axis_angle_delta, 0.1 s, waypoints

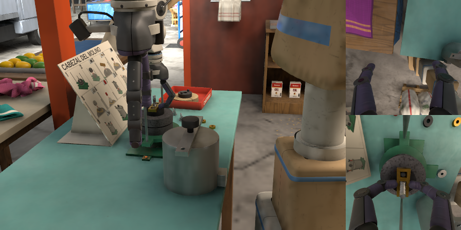R 426 -264 119, 0 0 -100, -98 19 0, 22, tips 0 -20 130, 0 18 130. L 392 339 328, 0 0 -100, 0 -100 0, 126, tips 0 75 146, 0 -74 147. Base. Camera 327 846 522, 4 -93 -36, -100 -3 -3

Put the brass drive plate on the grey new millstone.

right position: 0.0 0.0 0.4; rotation: 0.31 -0.11 -0.95 0.4; gripper: 3.9; thumb: 0.0 -0.8 0.0; index: 0.0 0.9 0.0
left position: 0.0 0.0 0.0; rotation: 0.50 -0.86 -0.04 0.1
base: 0.0 0.0 0.0
